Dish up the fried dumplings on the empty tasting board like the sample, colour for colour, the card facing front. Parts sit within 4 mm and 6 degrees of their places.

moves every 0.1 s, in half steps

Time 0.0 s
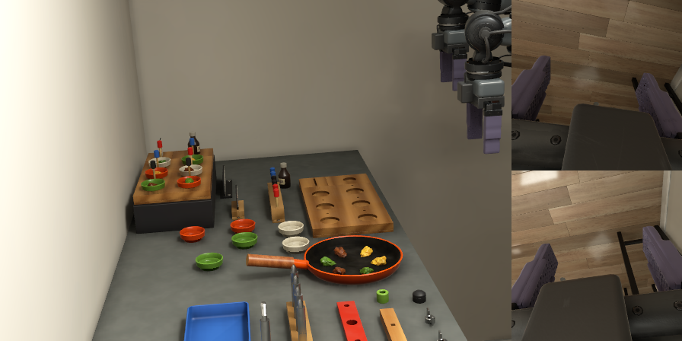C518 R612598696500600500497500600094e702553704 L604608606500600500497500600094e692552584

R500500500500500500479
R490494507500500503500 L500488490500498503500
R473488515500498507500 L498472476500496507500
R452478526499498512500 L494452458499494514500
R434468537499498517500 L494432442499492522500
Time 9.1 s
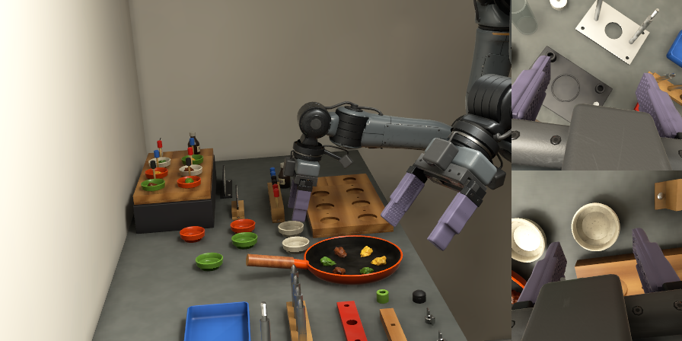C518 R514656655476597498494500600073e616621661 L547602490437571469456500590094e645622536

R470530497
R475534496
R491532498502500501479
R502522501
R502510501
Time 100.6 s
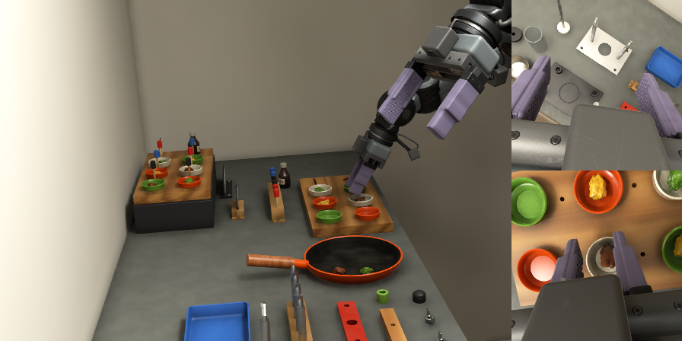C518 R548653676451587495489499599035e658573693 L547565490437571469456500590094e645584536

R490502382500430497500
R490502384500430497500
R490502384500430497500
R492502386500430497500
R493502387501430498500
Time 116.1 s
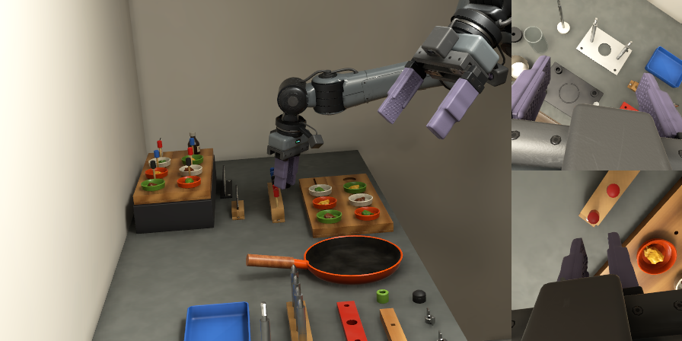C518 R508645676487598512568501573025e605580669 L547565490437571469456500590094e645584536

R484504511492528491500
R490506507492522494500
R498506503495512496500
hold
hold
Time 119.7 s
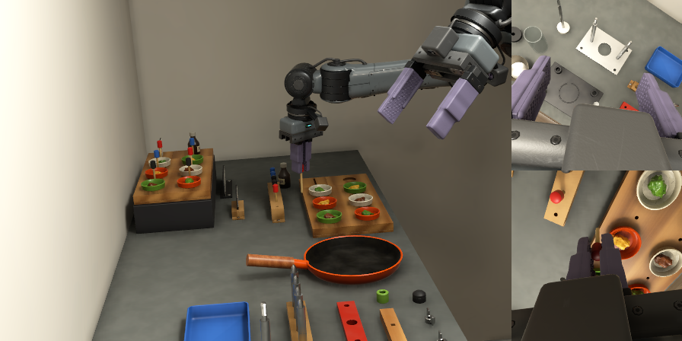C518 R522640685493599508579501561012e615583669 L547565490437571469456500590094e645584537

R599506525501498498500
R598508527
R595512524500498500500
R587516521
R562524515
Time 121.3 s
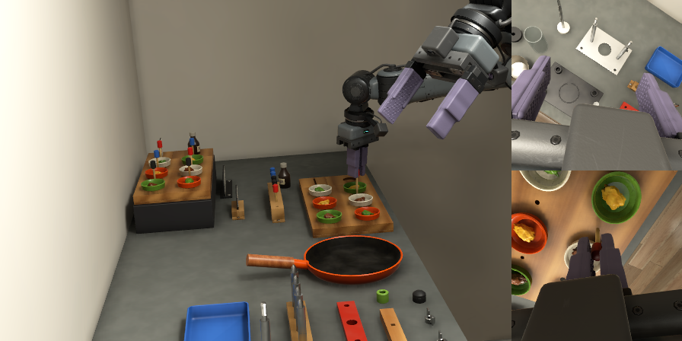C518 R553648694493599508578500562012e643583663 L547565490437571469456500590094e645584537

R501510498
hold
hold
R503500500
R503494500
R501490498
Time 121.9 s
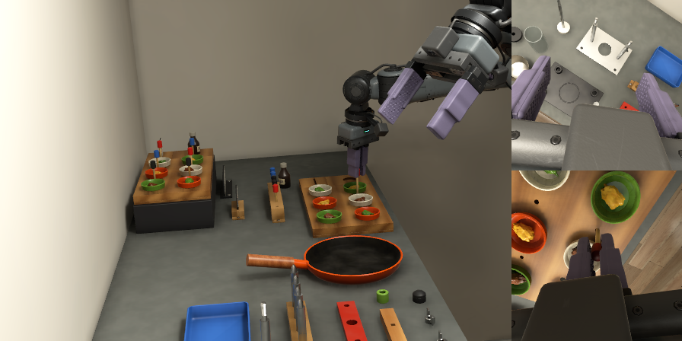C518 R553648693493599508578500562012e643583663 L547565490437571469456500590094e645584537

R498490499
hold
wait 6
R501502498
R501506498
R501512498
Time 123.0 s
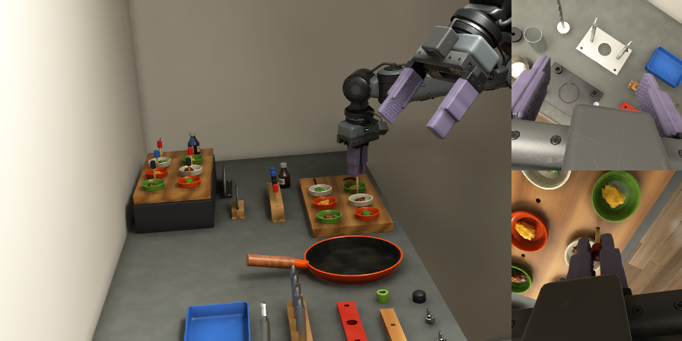C518 R553647693493599508578500562012e643583663 L547565490437571469456500590094e645584537

R501514498
R500510500
R500504500
hold
hold
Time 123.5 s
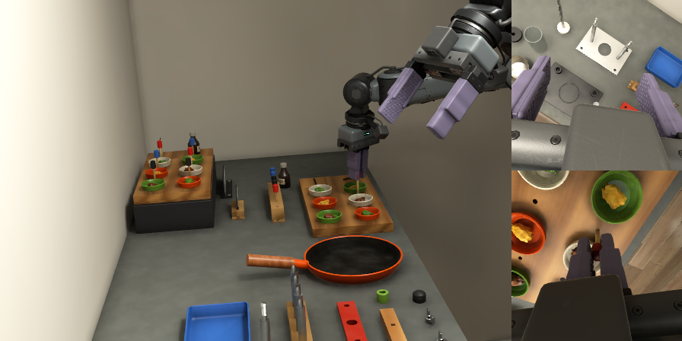C518 R553649693493599508578500562012e643583663 L547565490437571469456500590094e645584537

R500506500
R500514500
R500512500
R500508500500500500511
hold
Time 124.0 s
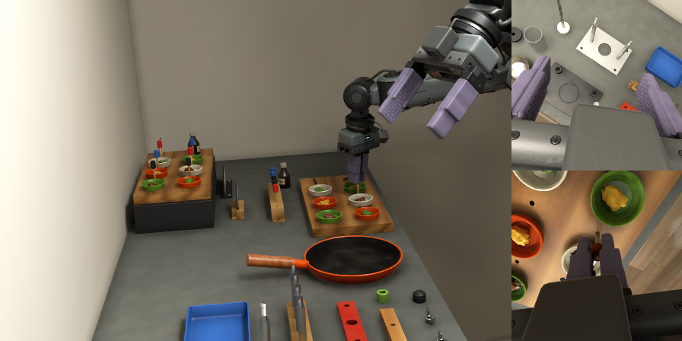C518 R553652693493599508578500562012e642583662 L547565490437571469456500590094e645584537

hold
hold
hold
hold
hold
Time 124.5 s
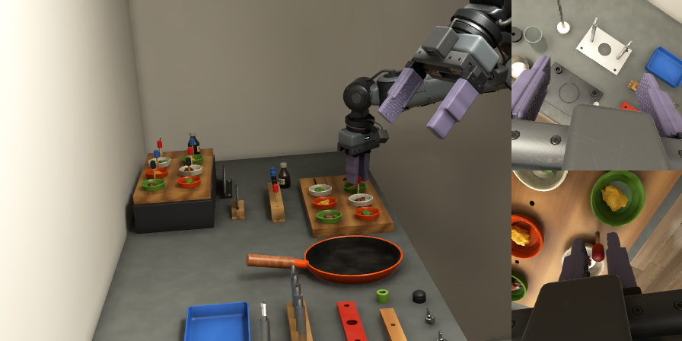C518 R553652693493599508578500562023e642583662 L547565490437571469456500590094e645584537

hold
hold
R500482500
R497464500
R483466502
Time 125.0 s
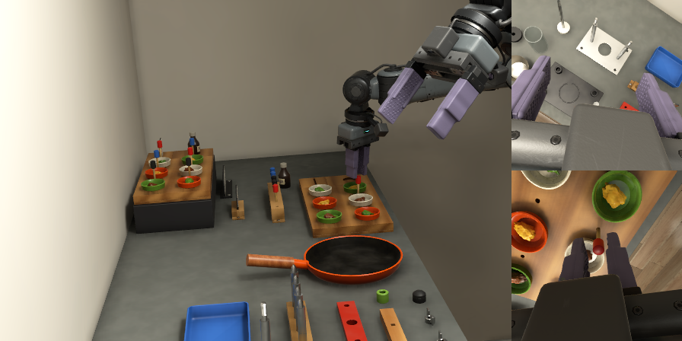C518 R553648693493599508578500562023e643583663 L547565490437571469456500590094e645584537

R464476501498502499500
R439486501500506500500
R420494502500508500500
R409496504500508500500
R404496504500508500500
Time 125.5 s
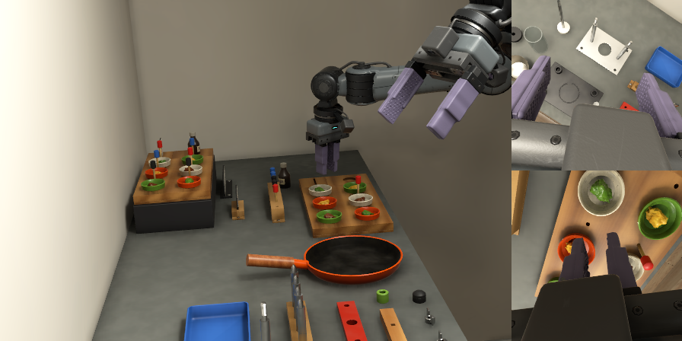C518 R533644693494599508582500557023e626584668 L547565490437571469456500590094e645584536

R405496503500508500500
R406496504500508500500
R412498503500508500500
R418502503500508500500
R439508501
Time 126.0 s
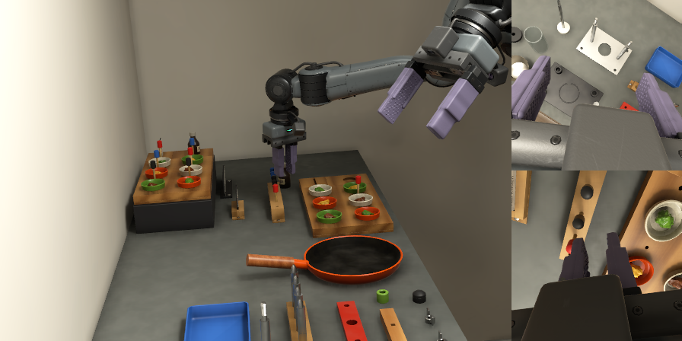C518 R510644694496600509586499551023e600578671 L547565490437571469456500590094e645584536

R463512499500504503500
R484510501
R497504500500500500500
hold
hold
R493506510
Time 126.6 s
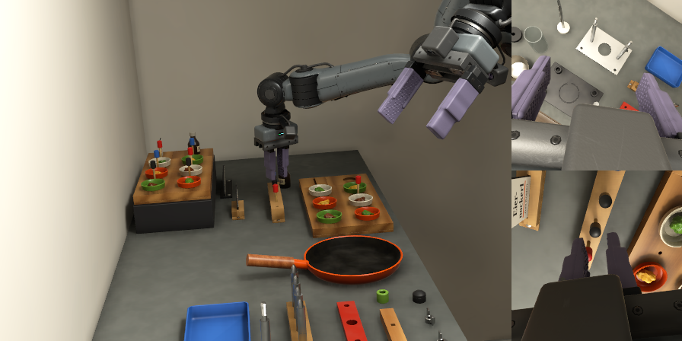C518 R505646694495599509587500550023e594576671 L547565490437571469456500590094e645584537

R488514519
R491524516
R499534504500500500487
R501526498
R500512497
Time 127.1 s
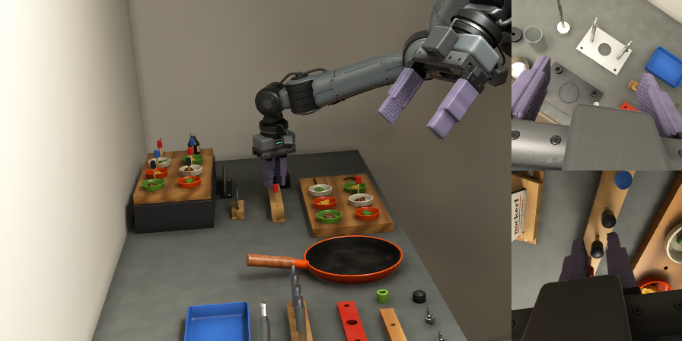C518 R503652697495600509587500550021e590574671 L547565490437571469456500590094e645584537

hold
hold
hold
R500490500500500500497
R500476500
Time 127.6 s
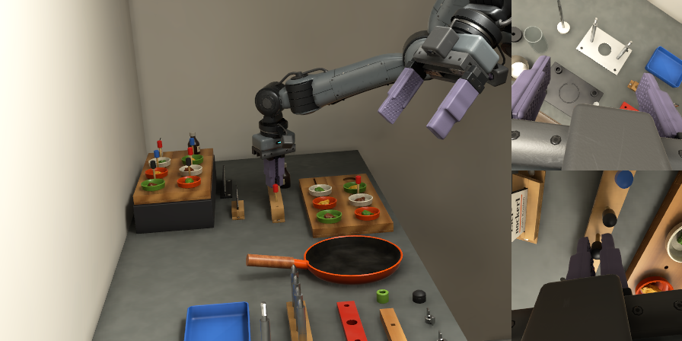C518 R503651697495599509587500550013e591574671 L547565490437571469456500590094e645584537

R500462500
R503456500
R512460494500494500500
R527468485500488500500
R549480472500480500500
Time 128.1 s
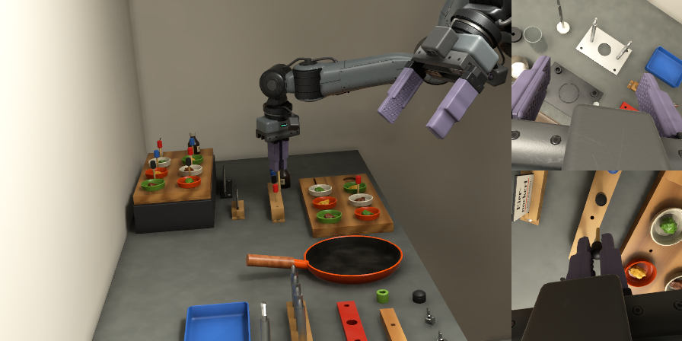C518 R507640694494599509583500555012e597577672 L547565490437571469456500590094e645584537

R569490462500472500500
R581498456500470500500
R584502456498470499500
R584504456498470499500
R582504455500470500500
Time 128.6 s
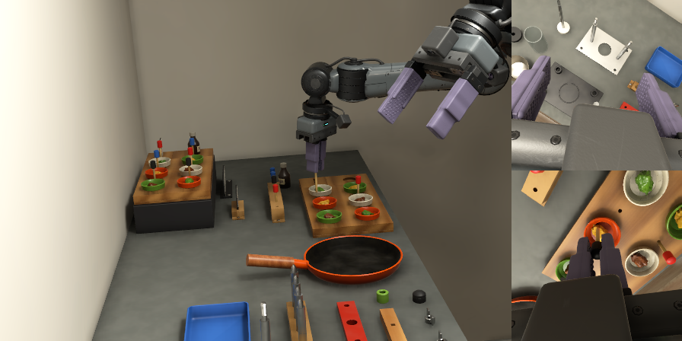C518 R528640684492599506566500575012e622584668 L547565490437571469456500590094e645584537

R584506453500470500500
R582506455500470500500
R580512458500470500500
R572518462501470498500
R549524472500478497500
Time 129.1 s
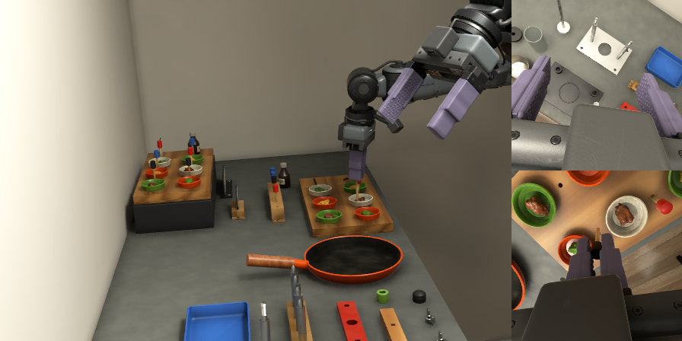C518 R552643671491599504539500592012e646583665 L547565490437571469456500590094e645584537

R527526485498486499500
R509518494
R504508498500498500500
hold
hold
R500502500
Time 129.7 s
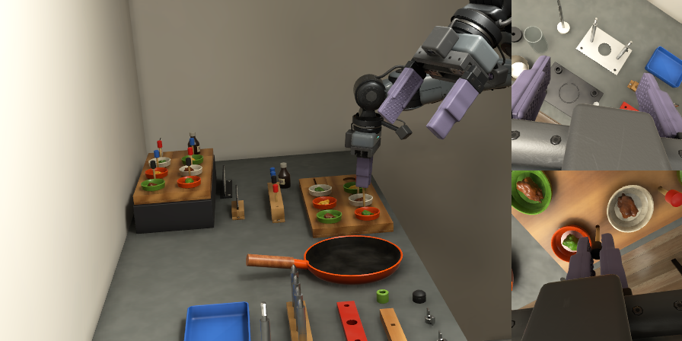C518 R554646670490599504535500594012e649582664 L547565490437571469456500590094e645584537

R500506500
R501512498
R500514500
R500510500
hold
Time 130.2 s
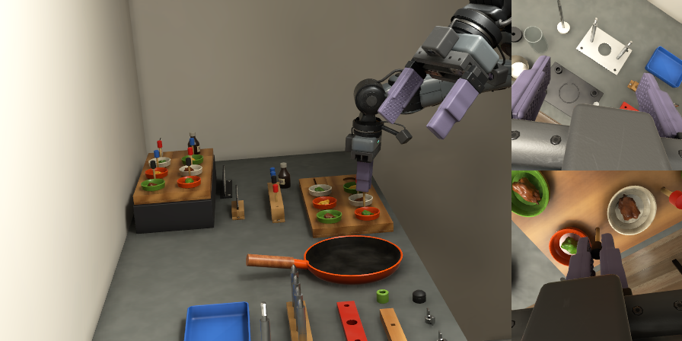C518 R554649670490599504535500594012e649582664 L547565490437571469456500590094e645584537

hold
hold
R500506500
R500512500
R500512500
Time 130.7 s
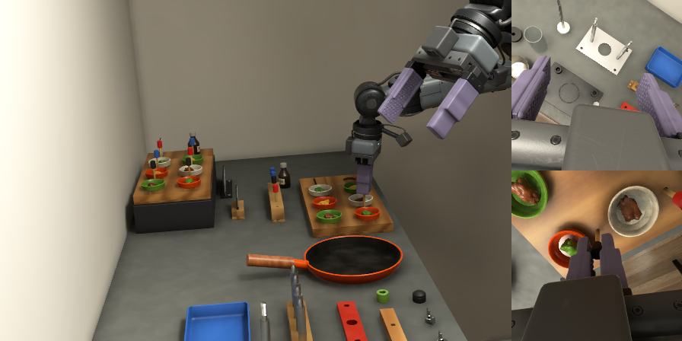C518 R554651670490599504535500594012e649582664 L547565490437571469456500590094e645584537

R500508500500500500511
R500504500
hold
hold
hold
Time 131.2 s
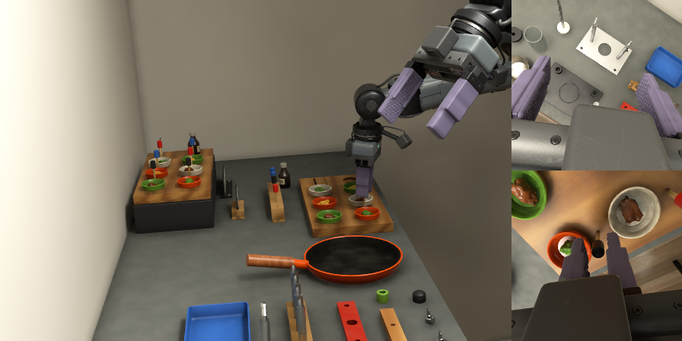C518 R554652670491599504535500594023e649582664 L547565490437571469456500590094e645584537

hold
hold
R500482500
R499464502
R487466513500504500500
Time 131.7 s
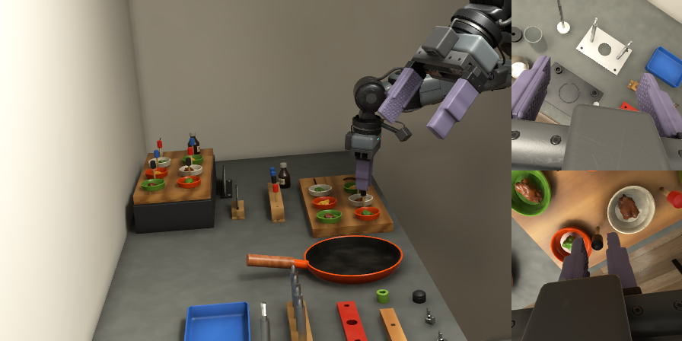C518 R554647670491599504535500593023e649582664 L547565490437571469456500590094e645584537

R475478526500508500500
R456486542500514500500
R444494558500520500500
R435496566500522500500
R432498569500524500500
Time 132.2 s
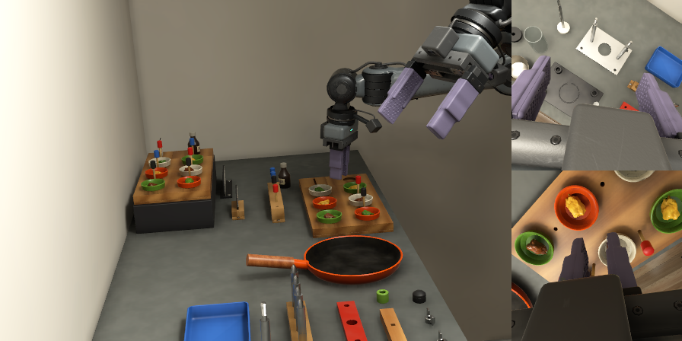C518 R541644682491600505549500587023e635584664 L547565490437571469456500590094e645584537

R432498569500524500500
R434498570500522500500
R434498570502522501500
R432496569502522501500
R433496567500522500500
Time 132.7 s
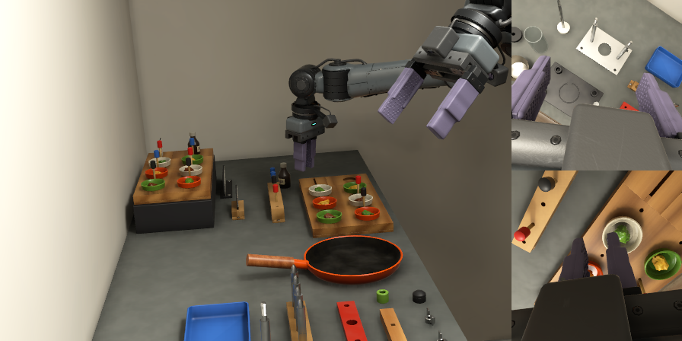C518 R520644704493600506568500573023e612582670 L547565490437571469456500590094e645584537

R435498569500524500500
R436500567502524501500
R442502559502522501500
R457508543500516500500e446468532
R474512528500510500500
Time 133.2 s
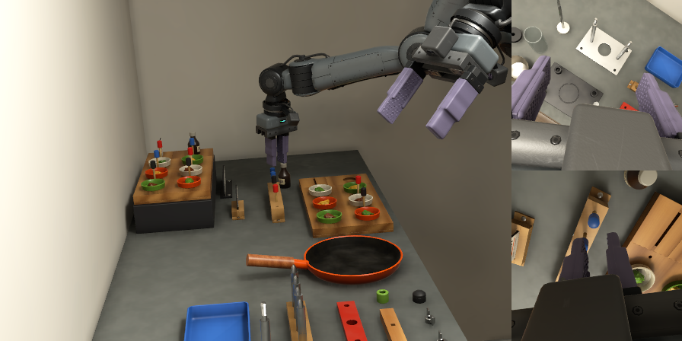C518 R505645719494600508581500558023e591573680 L547565490437571469456500590094e645584537

R490510513
hold
hold
R500500500
R498502503
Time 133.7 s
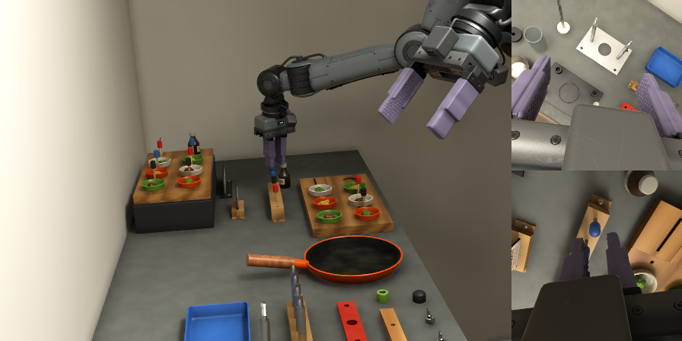C518 R504646720494600508582500558023e589571681 L547565490437571469456500590094e645584536

R493506510
R488512516
R490526513
R496534505500502500486
R501526498
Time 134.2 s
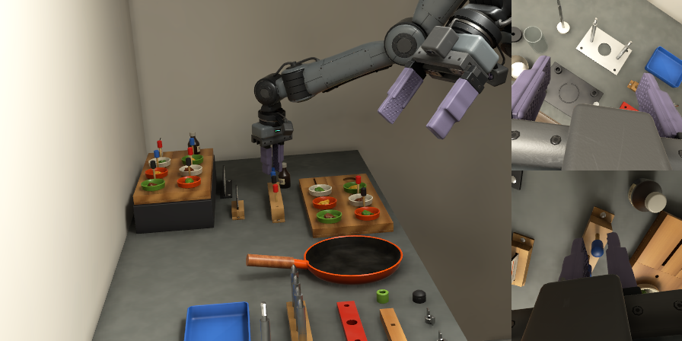C518 R502652722494600508582500557023e584568683 L547565490437571469456500590094e645584537

R500510500
hold
R500500500
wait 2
R500488500
R500476500
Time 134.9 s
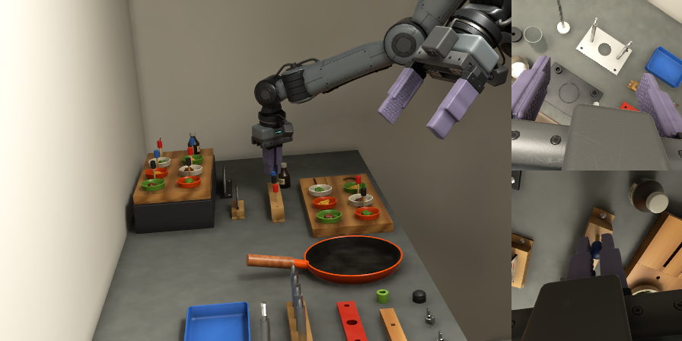C518 R502651722494600508582500557012e584568683 L547565490437571469456500590094e645584536

R500464500
R503458500
R517464498500498500500
R538478494
R564492491500496500500
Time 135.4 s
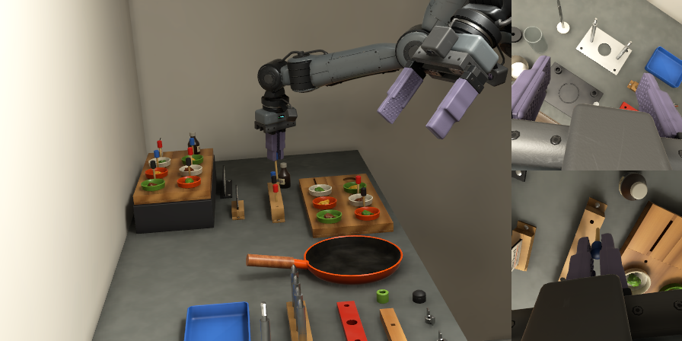C518 R506642722494599508582500558012e592573681 L547565490437571469456500590094e645584537

R584500489500494500500
R595504487
R595506487501496498500
R597506488501494498500
R597506488500494500500
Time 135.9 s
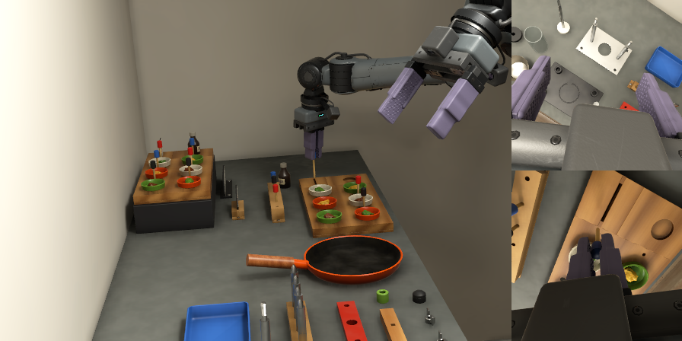C518 R532643719493599508579500562012e616583673 L547565490437571469456500590094e644584537

R594506486498494499500
R585508487498496499500
R562514492500496500500
R539518495
R517512498
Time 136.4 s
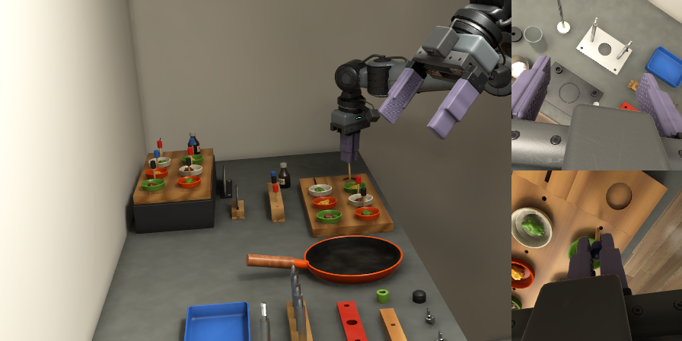C518 R552646716493599508576500565012e632584664 L547565490437571469456500590094e645584537

R504506501
hold
hold
hold
R500504500
R501508498
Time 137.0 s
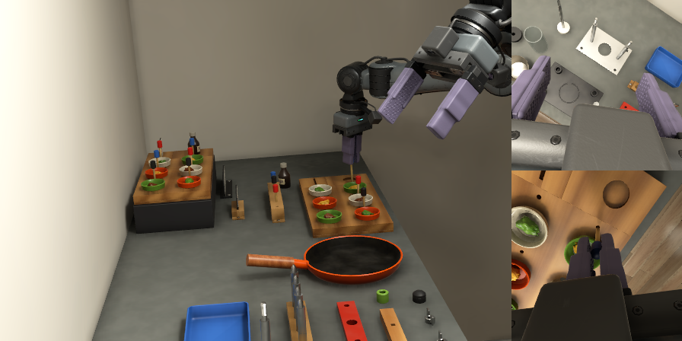C518 R553647716493599508576500565012e633584663 L547565490437571469456500590094e645584536

R501512498
R501514498
R500510500
hold
hold
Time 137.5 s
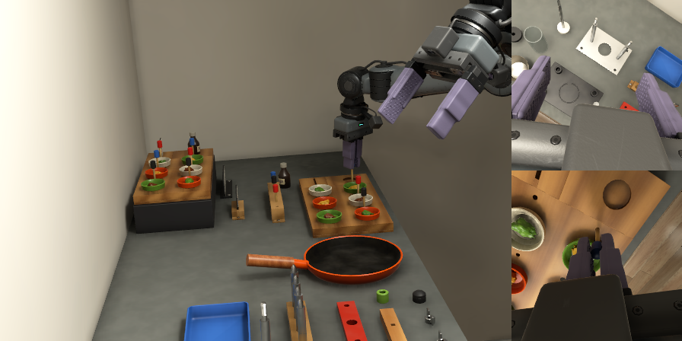C518 R553649716493599508576500565012e633584663 L547565490437571469456500590094e645584536

hold
R500506500
R500512500
R500512500
R500508500500500500511
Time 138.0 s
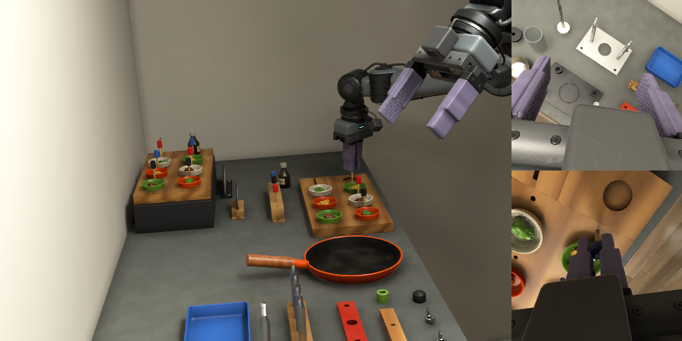C518 R553651716493599508576500565012e632584664 L547565490437571469456500590094e645584536

hold
hold
hold
hold
hold
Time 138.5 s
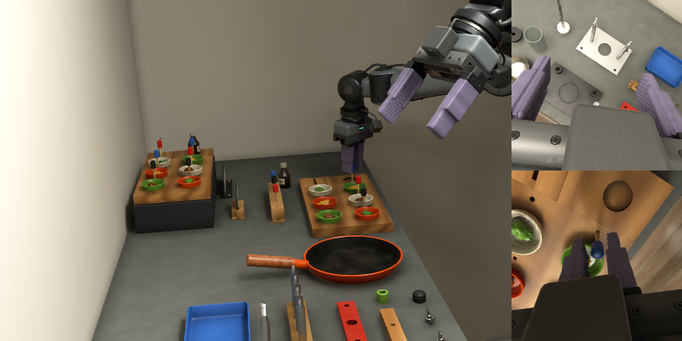C518 R553652716493599508576500565023e632584664 L547565490437571469456500590094e645584536

hold
hold
hold
hold
hold
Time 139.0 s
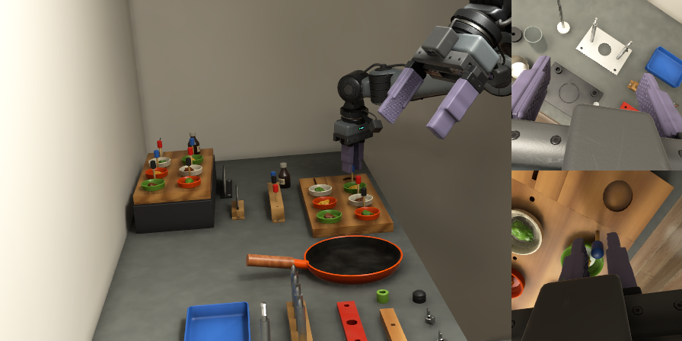C518 R553652716493599508576500565023e632584664 L547565490437571469456500590094e645584536

hold
hold
hold
R500482500
R496464499
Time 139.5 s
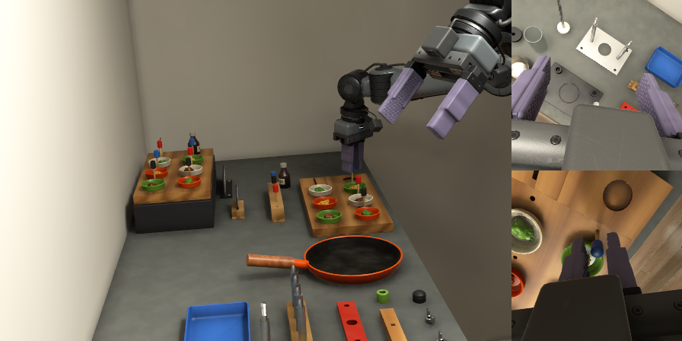C518 R553651716493600507576500565023e633584663 L547565490437571469456500590094e645584536

R483466499
R464476498
R438486495500502500500
R419494494
R410496492500502500500
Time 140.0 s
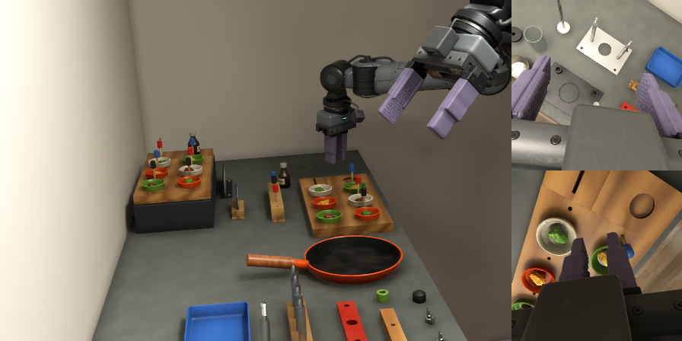C518 R540645715493599508577500564023e624584669 L547565490437571469456500590094e645584536

R408496492
R405496493500502500500
R406496494
R412498493500502500500
R420502492500504500500
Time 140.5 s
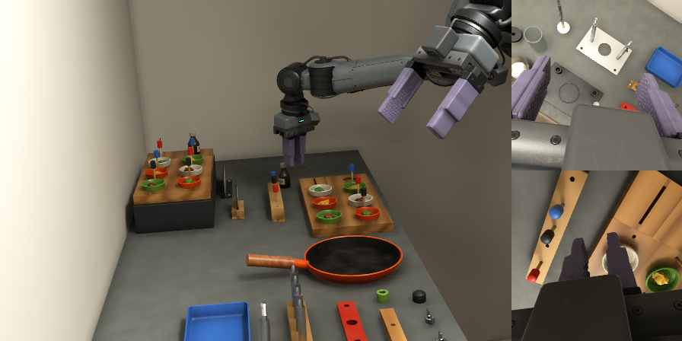C518 R516644713494600508578500563023e601578676 L547565490437571469456500590094e645584536

R439508494
R462512496
R484510498
hold
hold
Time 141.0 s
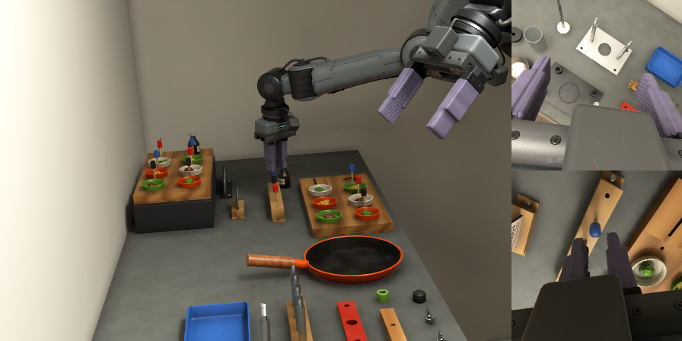C518 R505646711494600508579500562023e591574677 L547565490437571469456500590094e645584536

R493506510
R485514516
R487524513
R496534505499500502486
R503528500
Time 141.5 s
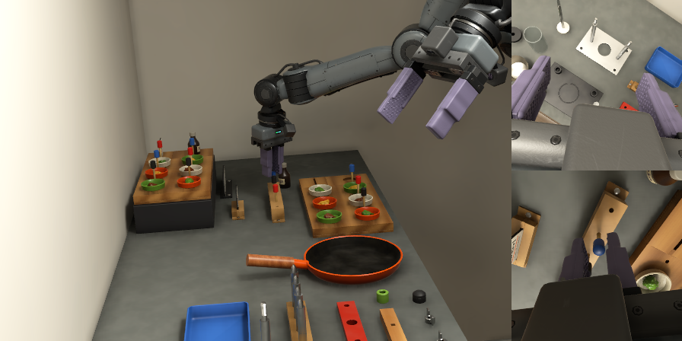C518 R502650714494600508579500562023e587571679 L547565490437571469456500590094e645584536

hold
hold
R500500500
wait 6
R501502498
hold
hold
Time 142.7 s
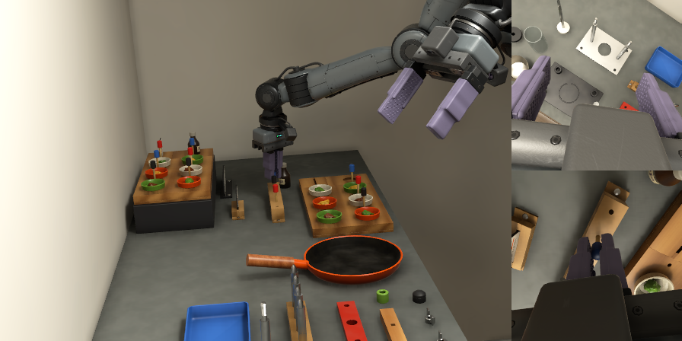C518 R503652714493599508579501562012e587571679 L547565490437571469456500590094e645584536

R501490498
R501478498
R500464500
R501456498
R513464490500496500500
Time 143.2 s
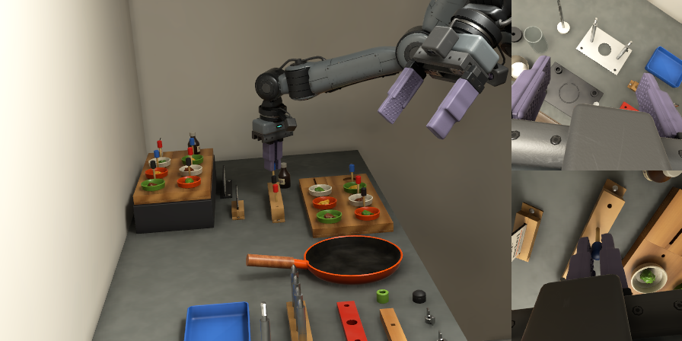C518 R503645714493600507579501562012e590572678 L547565490437571469456500590094e645584536

R527476478500492500500
R548490464501484498500
R564496453501478498500
R572500445500476500500
R575502444500476500500
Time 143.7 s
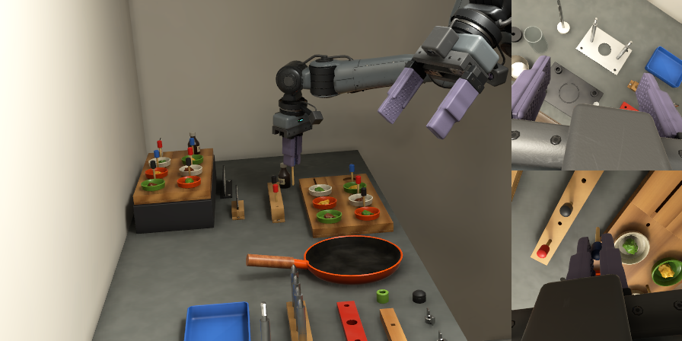C518 R517641703492599507568500574012e607581672 L547565490437571469456500590094e645584536

R570506448500476500500
R561512453498478499500
R543520467498484499500
R525526481500488500500
R509518492
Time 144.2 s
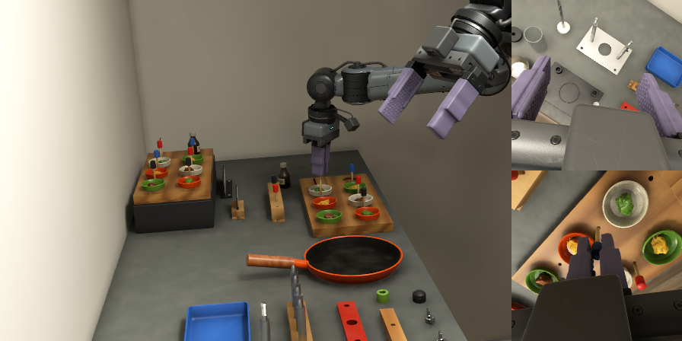C518 R531646692491599505553500585012e624584667 L547565490437571469456500590094e645584536

R501508498
hold
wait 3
R500500500
R500502500
R500504500
